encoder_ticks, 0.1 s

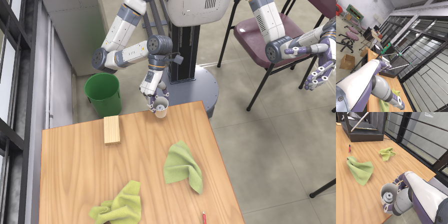R joints 27 40 -25 135 16 -115 94, 486 -255 853, 29 22 -93, 60 -80 0, 39, tips 15 10 124, 15 83 126, 6 45 65, -10 41 58, -21 41 53. L joints 51 13 3 97 68 -74 57, 636 123 1143, 4 -99 -10, -100 -3 -7, 96, tips 15 12 123, 21 -106 124, 4 -106 125, -13 -107 122, -28 -104 102. Torso joints 571. Base. Camera 1059 -343 1712, -52 11 -85, 21 98 -1
2355,2504,1767,3588,2232,744,3116,39,15,10,124,15,83,126,6,45,65,-10,41,58,-21,41,53,2630,2193,2083,3148,2818,1209,2698,96,15,12,123,21,-106,124,4,-106,125,-13,-107,122,-28,-104,102,571,0,0,2048

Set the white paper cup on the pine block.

2362,2562,1821,3571,2292,745,3131,24,16,17,125,16,77,125,6,44,64,-10,41,57,-21,41,52,2629,2193,2083,3148,2818,1209,2698,96,15,12,123,21,-106,124,4,-106,125,-13,-107,122,-28,-104,102,571,0,0,2048
